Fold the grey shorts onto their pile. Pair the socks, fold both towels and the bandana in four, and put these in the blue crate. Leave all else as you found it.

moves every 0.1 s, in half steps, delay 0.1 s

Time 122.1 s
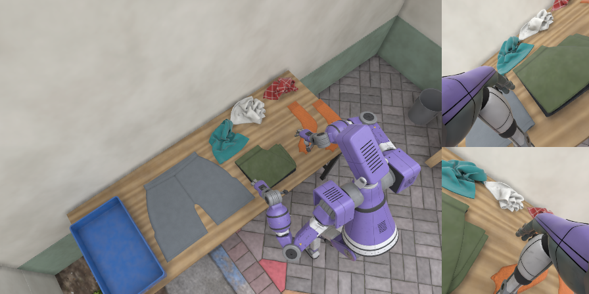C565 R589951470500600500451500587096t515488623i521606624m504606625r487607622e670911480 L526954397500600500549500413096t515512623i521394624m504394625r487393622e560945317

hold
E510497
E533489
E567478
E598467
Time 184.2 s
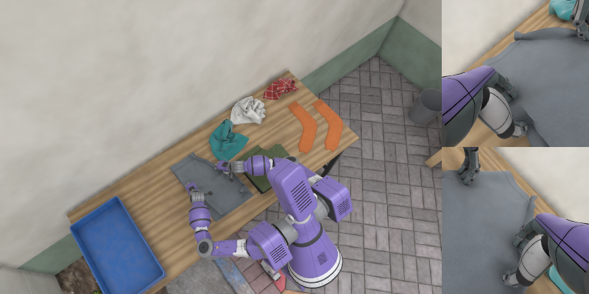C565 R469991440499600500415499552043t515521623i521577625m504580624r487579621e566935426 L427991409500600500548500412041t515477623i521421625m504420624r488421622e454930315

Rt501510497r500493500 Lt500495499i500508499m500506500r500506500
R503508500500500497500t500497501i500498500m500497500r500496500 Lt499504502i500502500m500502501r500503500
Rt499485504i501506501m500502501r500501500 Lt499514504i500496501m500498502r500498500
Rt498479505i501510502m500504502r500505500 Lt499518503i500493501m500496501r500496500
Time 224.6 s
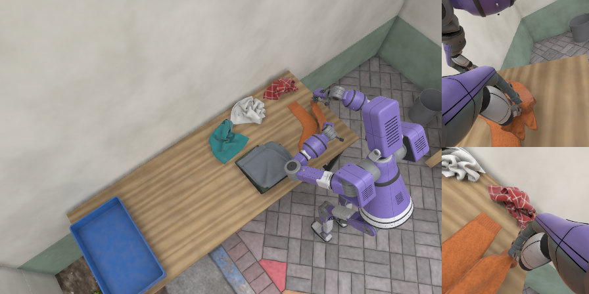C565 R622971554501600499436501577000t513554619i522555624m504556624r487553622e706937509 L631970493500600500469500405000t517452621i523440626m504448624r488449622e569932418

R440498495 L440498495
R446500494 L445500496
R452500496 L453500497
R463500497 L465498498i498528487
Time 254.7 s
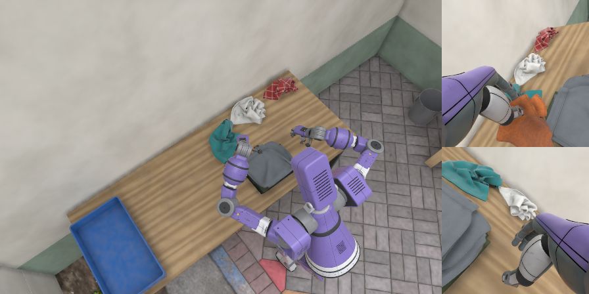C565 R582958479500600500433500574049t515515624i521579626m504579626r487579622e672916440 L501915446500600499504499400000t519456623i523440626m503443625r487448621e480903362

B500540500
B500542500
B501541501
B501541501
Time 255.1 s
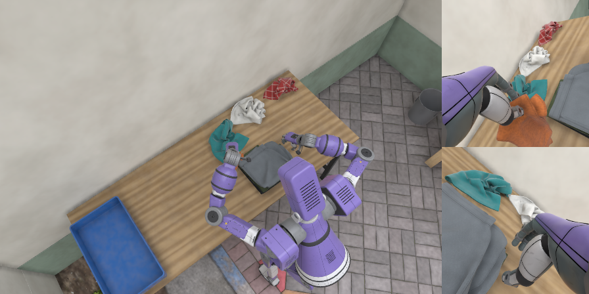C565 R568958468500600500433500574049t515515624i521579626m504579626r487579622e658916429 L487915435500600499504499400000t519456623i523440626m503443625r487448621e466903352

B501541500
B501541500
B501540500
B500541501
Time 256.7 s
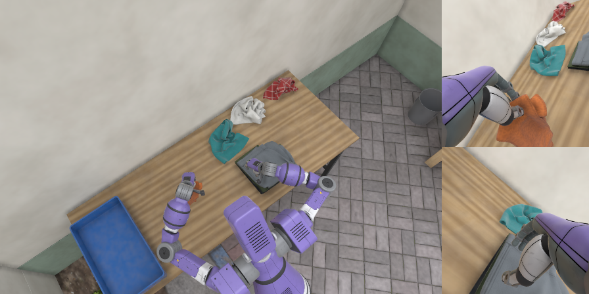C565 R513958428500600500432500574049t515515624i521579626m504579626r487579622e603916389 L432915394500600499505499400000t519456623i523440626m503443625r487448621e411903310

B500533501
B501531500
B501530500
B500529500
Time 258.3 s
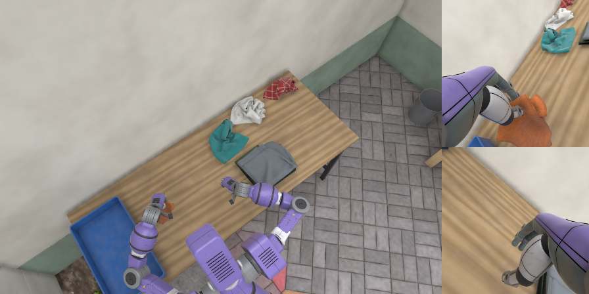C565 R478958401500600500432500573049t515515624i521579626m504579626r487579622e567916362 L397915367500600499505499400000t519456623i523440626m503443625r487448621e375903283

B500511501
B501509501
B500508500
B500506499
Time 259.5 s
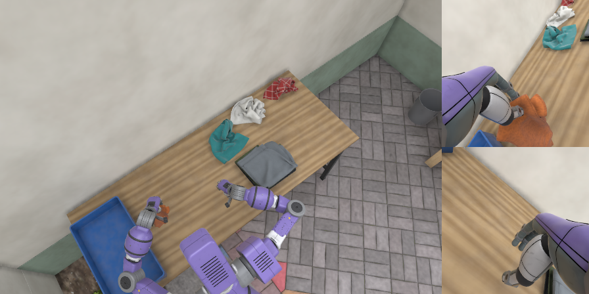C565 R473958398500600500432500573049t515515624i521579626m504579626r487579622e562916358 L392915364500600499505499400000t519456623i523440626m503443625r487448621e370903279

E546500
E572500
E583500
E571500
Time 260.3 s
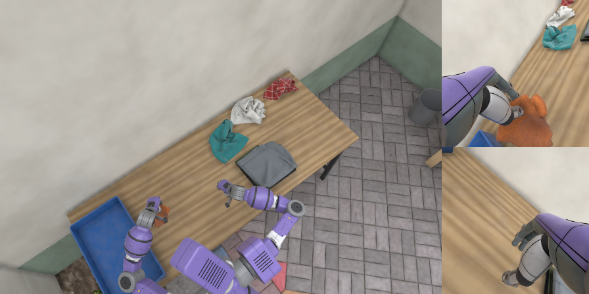C565 R473958397500600500432500573049t515515624i521579626m504579626r487579622e561916358 L392915364500600499505499400000t519456623i523440626m503443625r487448621e370903279

hold
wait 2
L493498488500502500500
L484496474500506500500
L474496462500510500500
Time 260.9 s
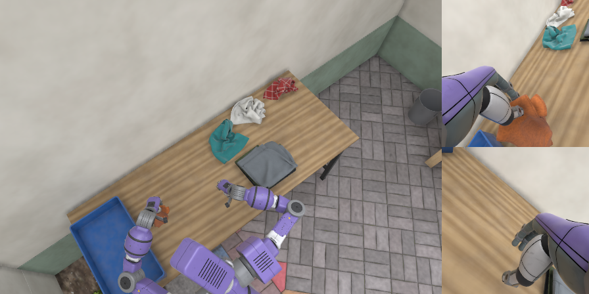C565 R473958398500600500432500573049t515515624i521579626m504579626r487579622e561916358 L391915363500600499505499400000t519456623i523440626m503443625r487448621e369903278

L468496452500512500500
L464494445500514500500
L462494441500516500500
L461494440499516498500
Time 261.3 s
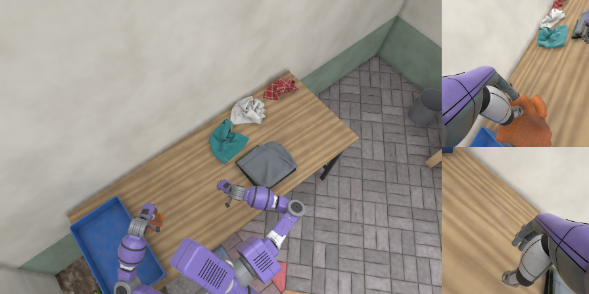C565 R473958397500600500432500573049t515515624i521579626m504579626r487579622e562916358 L385914353500600500496500400000t519456623i523440626m503443625r487448621e365905268

L461496440499516498500
L461496440498514501500
L462498441498514501500
L462498441500516500500
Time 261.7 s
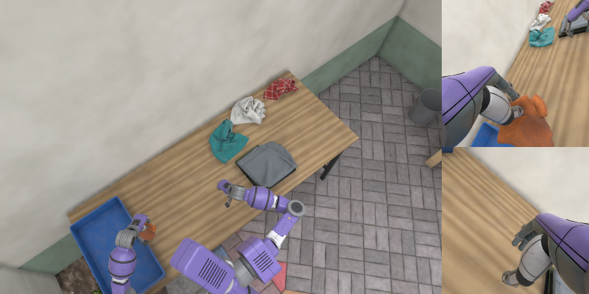C565 R473958397500600500432500573049t515515624i521579626m504579626r487579622e562916358 L376913340500600500484500401000t519456623i523440626m503444625r487448621e362906256

L462498441499516498500
L462498441499516498500
L461500440500516500500
L459500441500514500500e499492449
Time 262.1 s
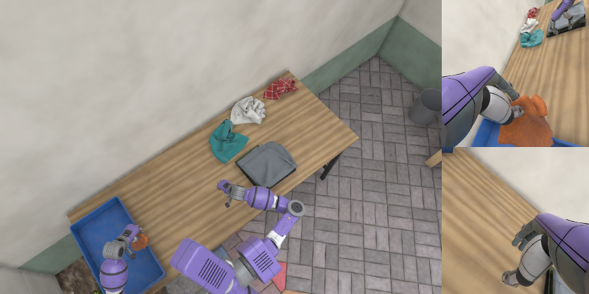C565 R473958398500600500432500573049t515515624i521579626m504579626r487579622e562916358 L368913327500600500472500404000t520456623i523440626m503444625r487448621e360906244

L459500441498514501500e500488451
L461500440498516501500
L461500440499518498500
L460502438499518498500i496526488
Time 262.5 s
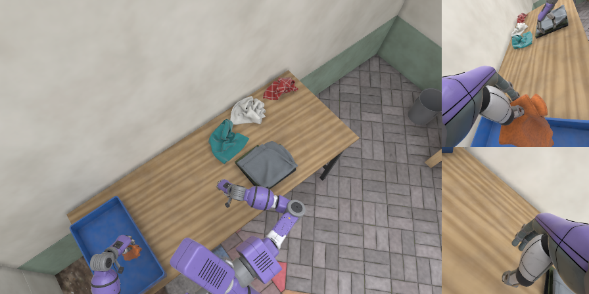C565 R473958397500600500432500573049t515515624i521579626m504579626r487579622e562916358 L359912314499600500462500408000t520456623i523440626m503444625r487448621e360905233

L457504433498518501500
L456506431498518501500
L456508431500518500500
L455510429500520500500
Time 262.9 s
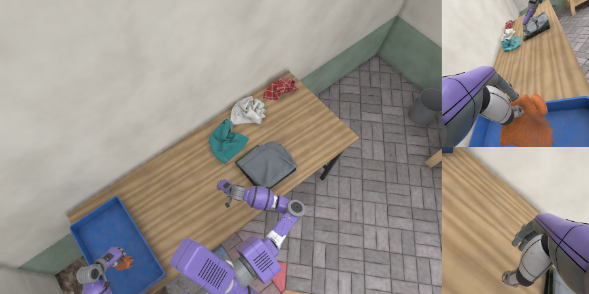C565 R473958397500600500432500573049t515515624i521579626m504579626r487579622e562916358 L350913300500600500449500414000t520456623i522439626m503445624r487448621e362904225

L457512433498520501500
L461514440497518499500
L460514442497518499500
L464516449498520501500
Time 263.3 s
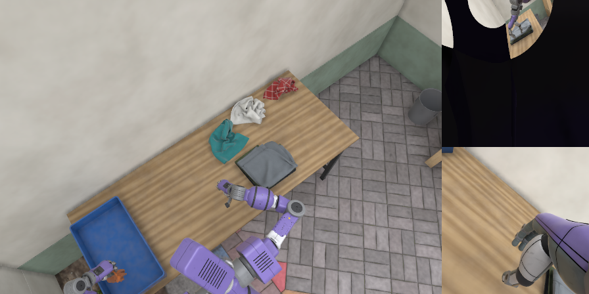C565 R473958397500600500432500573049t515515624i521579626m504579626r487579622e562916358 L340916285500600500438500422000t520455623i522439626m503445624r487448621e363903220

L470520458500518500500e500490496
L475526466498514501500e500488493
L477534470498512501500e504496491
L480552475498510501500
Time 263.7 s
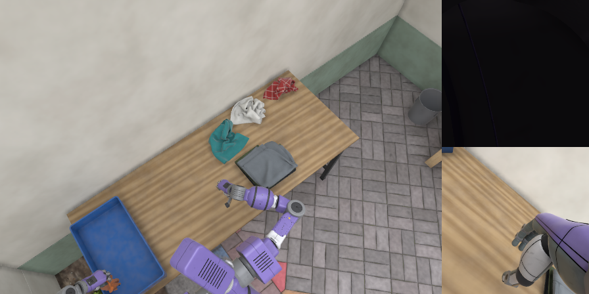C565 R473958397500600500432500573049t515515624i521579626m504579626r487579622e562916358 L333920275500600500428500431000t520455623i522439626m503445624r487448621e363901218

L484566482500508500500
L487574487500508500500
L492576491500506500500
L507572503498504501500
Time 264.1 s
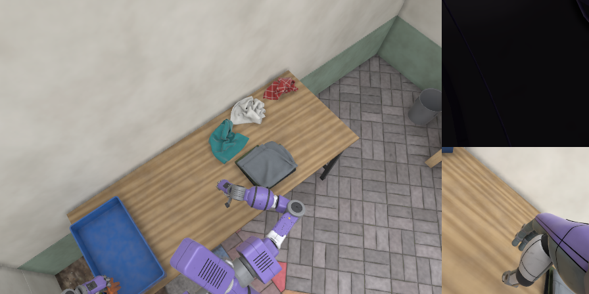C565 R473958397500600500432500573049t515515624i521579626m504579626r487579622e562916358 L329934271501600500423501436000t520455623i522439626m503445624r487448621e364904216

L518566515
L531556523
L538552528
L542550531
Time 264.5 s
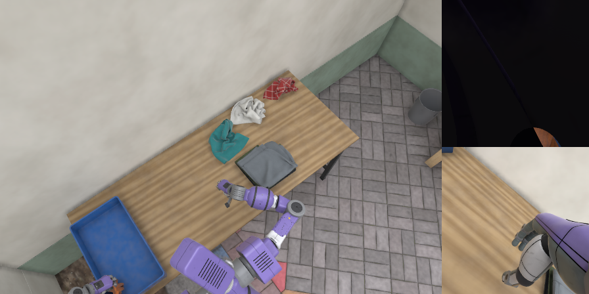C565 R473958398500600500432500573049t515515624i521579626m504579626r487579622e562916358 L333948273500600499422500437000t520455623i522439626m503445624r487448621e365907214

L543546532
L544546534
L544544534
L544546534
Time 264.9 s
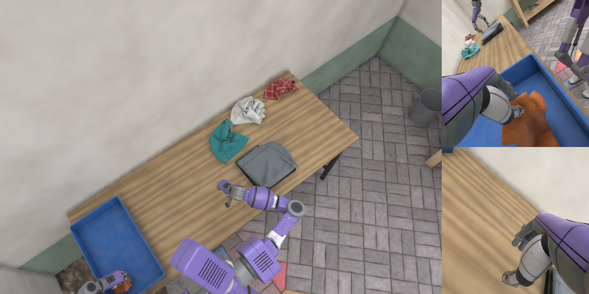C565 R473958397500600500432500573049t515515624i521579626m504579626r487579622e561916358 L342959280500600499422499437000t520455623i522439626m503445624r487448621e367910212

L542548531
L542552531
L540550532
L540550532
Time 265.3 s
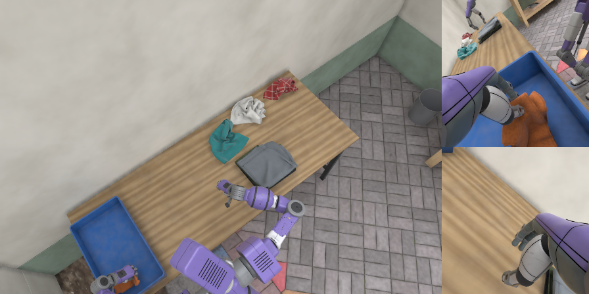C565 R473958397500600500432500573049t515515624i521579626m504579626r487579622e561916358 L352969287500600499422499437000t520455623i522439626m503445624r487448621e367915213

L542550531
L533546524
L526538519
L517532513
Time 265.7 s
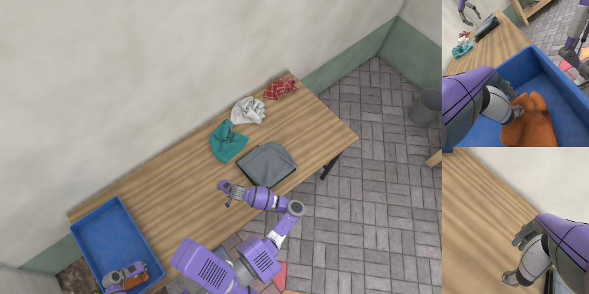C565 R473958398500600500432500573049t515515624i521579626m504579626r487579622e561916358 L360980293500600499422499437000t520455623i522439626m503445624r487448621e368921216

L509524506
L504514502
hold
hold
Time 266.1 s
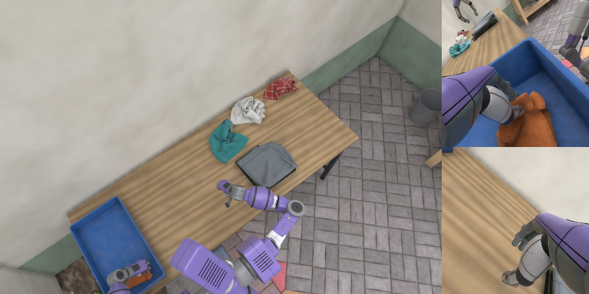C565 R473958397500600500432500573049t515515624i521579626m504579626r487579622e561916358 L362985295500600499422500437000t520455623i522439626m503445624r487448621e369924217

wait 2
Lt500468481
Lt499476487i498521491m501506497r500498501
Lt496494497i499511496m501500499r500495501
Lt495508501i499503499m501497501r500493500
Lt494510502i499502499m500496501
Lt494509501i499502499
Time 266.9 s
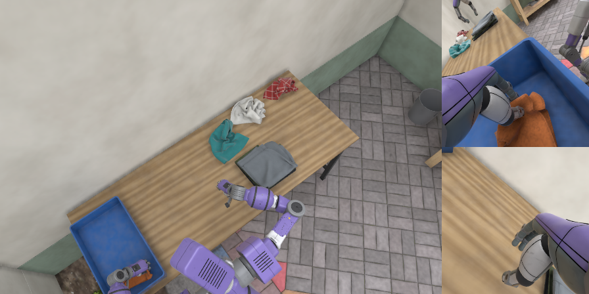C565 R473958397500600500432500573049t515515624i521579626m504579626r487579622e561916358 L363986295500600499422500437001t519458623i522440626m504444624r487444622e369924217

Lt496508501i500500499m500496501r500497500
L498498501t499505500i500497500m500497500r500496500
L497498499t501502500
hold
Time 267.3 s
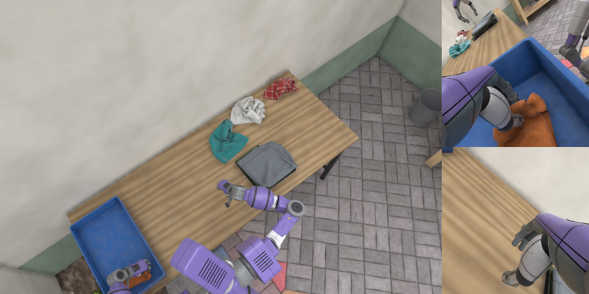C565 R473958397500600500432500573049t515515624i521579626m504579626r487579622e561916358 L362985295500600499422500437013t513469624i521441625m504439626r487439621e369924217

Lt501501500i500497500m500497500r500497500
Lt501502500i500496500m500496500
L499498498i500497500m500497500
Lt500505500i500495500m500495500r500496500
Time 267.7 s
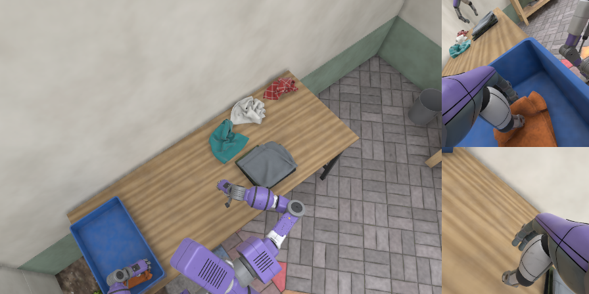C565 R473958397500600500432500573049t515515624i521579626m504579626r487579622e561916358 L362985295500600499422500437018t515470624i521437625m504436625r487436621e369924217

L497496499t500503500i500498500m500498500r500497500
L496486498t500506500i500494500m500494500r500494500
L496472498t500502500i500498500m500498500r500498500
L498452497t500507500i500494500m500494500r500494500e492472491
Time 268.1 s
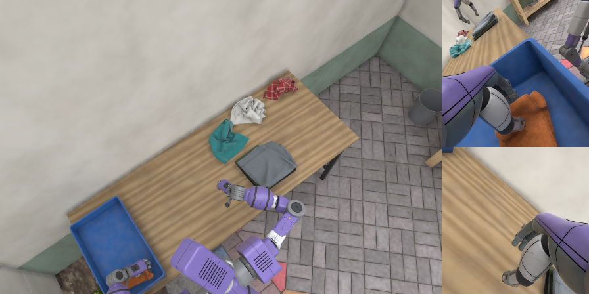C565 R473958398500600500432500573049t515515624i521579626m504579626r487579622e561916358 L362984295500600499422500437026t515474624i521432625m504432625r487432621e369923217

L495434496500498500500t500502500i500498500m500498500r500498500
L493424497502490499500t500507500i500494500m500494500r500493500
L491430501502480499500t500502500i500498500m500498500r500498500
L489434505500476500500t500506500i500494500m500494500r500494500
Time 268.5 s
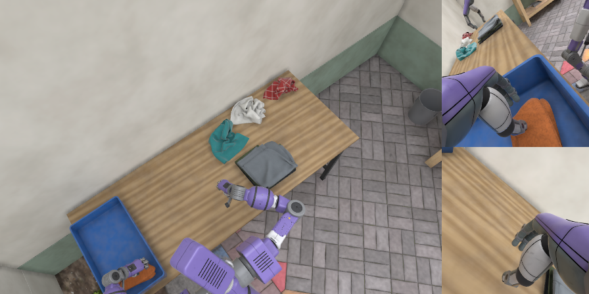C565 R473958398500600500432500573049t515515624i521579626m504579626r487579622e561916358 L361971294500600500424500435036t515479624i521427625m504427625r487427621e368916214

L487438506500474500500
L490452506502474499500
L488462507502472499500
L487468506500472500500t500503500i500497500m500497500r501497500
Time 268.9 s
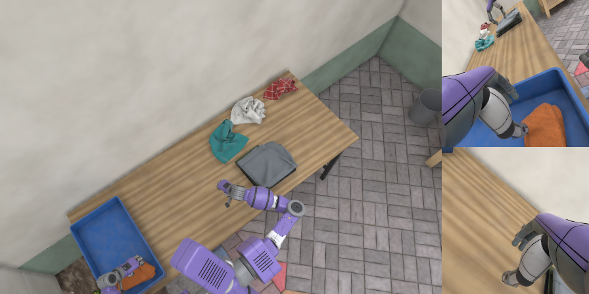C565 R473958398500600500432500573049t515515624i521579626m504579626r487579622e562916358 L358958295500600501438500422047t515484624i521422625m504422625r487421621e367910210

L487472506500470500500
L490474506500470500500m500498500r500498500
L490478506500472500500t500502500i500498500m500499500r500498500
L488480507500472500500t500503500i500498500m500498500r500498500
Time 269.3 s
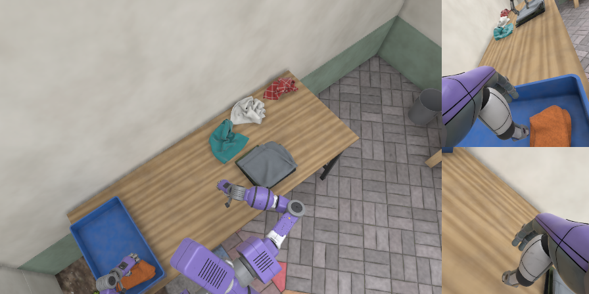C565 R473958397500600500432500573049t515515624i521579626m504579626r487579622e562916358 L356951297500600501457500410052t515487624i521419625m504419625r488419621e368906207

L490484506502472499500r500498500
L491490505500474500500
L491494505500478500500
L494496506500484500500
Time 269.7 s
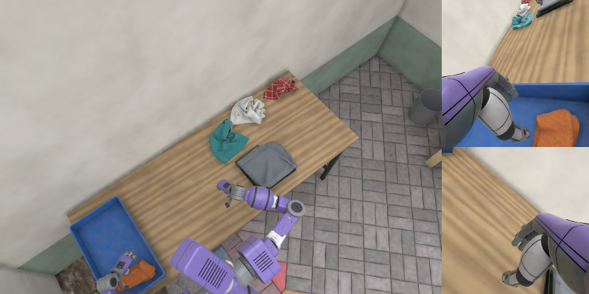C565 R473958397500600500432500573049t515515624i521579626m504579626r487579622e562916358 L353948298500600500476500403057t515489624i521417625m504417625r488417621e368903205

L495498503500488500500
hold
hold
hold
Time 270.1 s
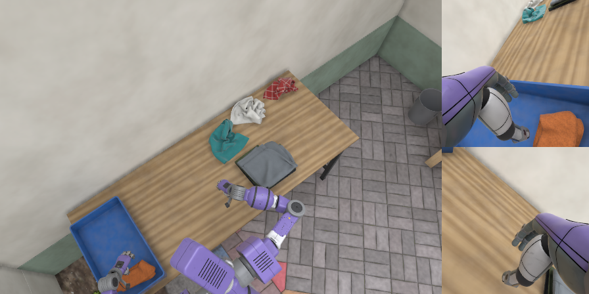C565 R473958397500600500432500573049t515515624i521579626m504579626r487579622e562916358 L352947299500600501486501401057t515489624i521417625m504417625r488417621e369903205

B500499500
B501496500
B502492499
B502487499
B503483499
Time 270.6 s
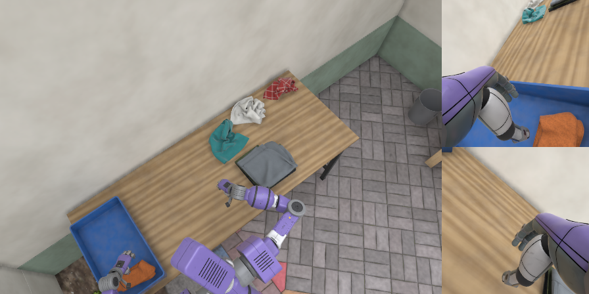C565 R474958399500600500432500573049t515515624i521579626m504579626r487579622e563916359 L353947300500600501485501401057t515489624i521417625m504417625r488417621e370903206

L503500501 B504478499
B505475498
B505472498
B506469498
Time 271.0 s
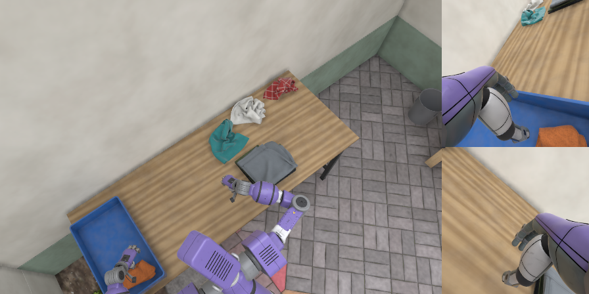C565 R480958406500600500432500574049t515515624i521579626m504579626r487579622e569916366 L360947307500600501485501401057t515489624i521417625m504417625r488417621e375903214

B507466498
B507464498
B507463498
B507463498
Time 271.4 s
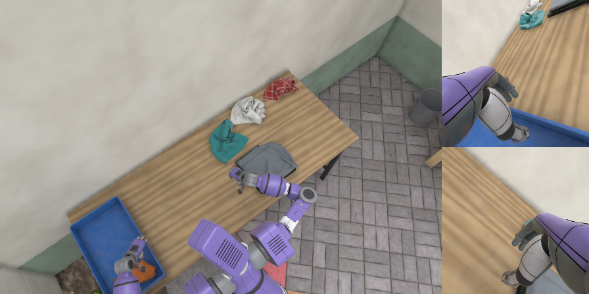C565 R491958417500600500433500574049t515515624i521579626m504579626r487579622e579916376 L370947319500600501484501401057t515489624i521417625m504417625r488417621e385903225

B507463498
B507463498
B507463497
B507464497
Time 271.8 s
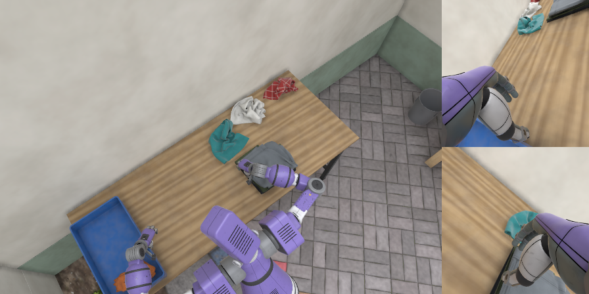C565 R503958429500600500433500574049t515515624i521579626m504579626r487579622e591916388 L381947332500600501484501401057t515489624i521417625m504417625r488417621e395903238

B506467498
B506469499
B505472498
B505475498
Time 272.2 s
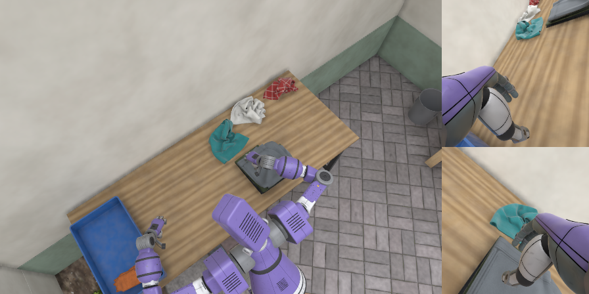C565 R514958440500600500434500575049t515515624i521579626m504579626r487579622e602916399 L391947345500600501483501401057t515489624i521417625m504417625r488417621e405903250

B504478499
B503482499
B503486499
B502491499
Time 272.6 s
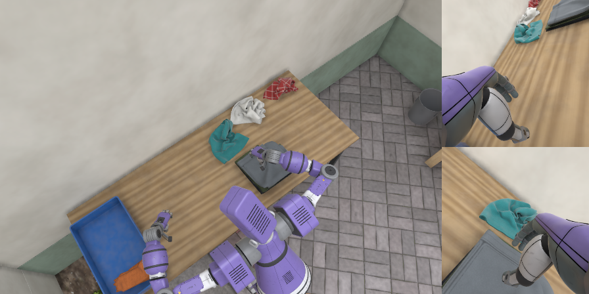C565 R521958448500600500434500575049t515515624i521579626m504579626r487579622e609916406 L398947353500600501483500402057t515489624i521417625m504417625r488417621e412903258

B501495500
hold
hold
hold
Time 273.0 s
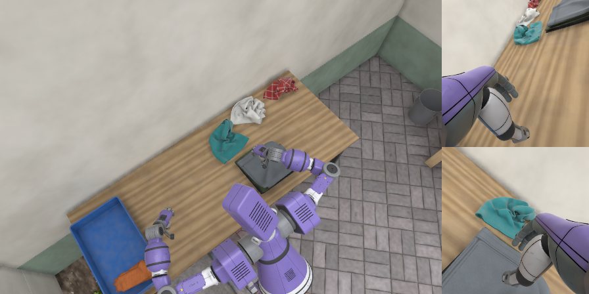C565 R523958450500600500434500575049t515515624i521579626m504579626r487579622e611916408 L400947355500600501483501402057t515489624i521417625m504417625r488417621e414903260

hold
hold
E492499
E468496
E435492
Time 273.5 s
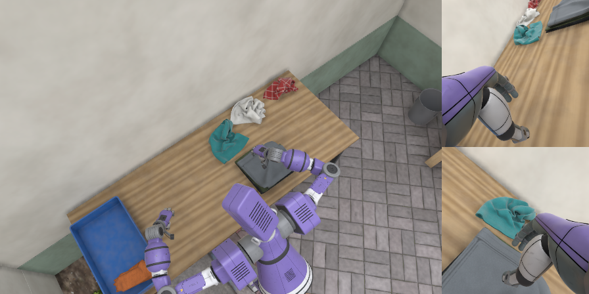C565 R523958450500600500434500575049t515515624i521579626m504579626r487579622e611916408 L400947355500600501483501402057t515489624i521417625m504417625r488417621e414903260

E406489
E392488
E399488
E425491
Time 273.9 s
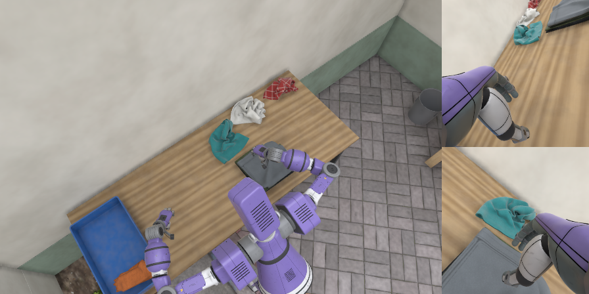C565 R523958450500600500434500575049t515515624i521579626m504579626r487579622e611916408 L400947355500600501483501402057t515489624i521417625m504417625r488417621e414903260

hold
hold
hold
hold
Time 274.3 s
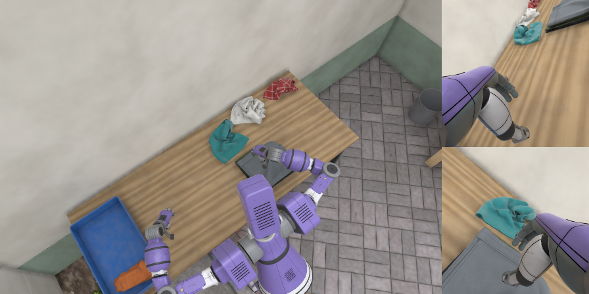C565 R523958450500600500434500575049t515515624i521579626m504579626r487579622e611916408 L400947355500600501483501402057t515489624i521417625m504417625r488417621e414903260

hold
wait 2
R496500514
R491500531500498500500
R485504546
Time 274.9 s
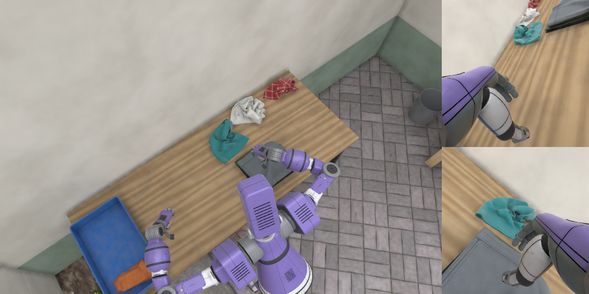C565 R523958451500600500434500575049t515515624i521579626m504579626r487579622e610917408 L400947355500600501483501402057t515489624i521417625m504417625r488417621e414903260

R481506555500498500500
R480506563500498500500
R479508567500496500500t500502500i500497500m500498500r500498500
R477512566t500505500
